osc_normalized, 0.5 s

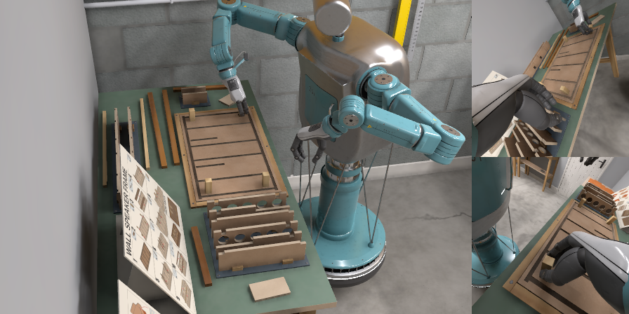R 367 -174 40, -32 -11 -94, 25 95 -20, 15, tips 15 31 124, 21 62 125, 5 62 125. L 422 326 173, 0 0 -100, -64 76 0, 21, tips 15 -29 124, 21 -65 125, 4 -65 126. Base. Camera 1234 1406 1197, -37 -70 -61, -89 46 1

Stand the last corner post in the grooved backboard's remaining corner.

[0.012, -0.028, -0.010, 0.234, 0.119, 0.002, 0.99, 0.000, 0.000, 0.000, 0.000, 0.000, 0.000, 0.000, 0.000, 0.000, 0.000, 0.000, 0.000, 0.000, 0.000, 0.000, 0.57, 0.000, 0.000, 0.000, 0.000, 0.000, 0.000, 0.000, 0.000, 0.000, 0.000, 0.000, 0.000]
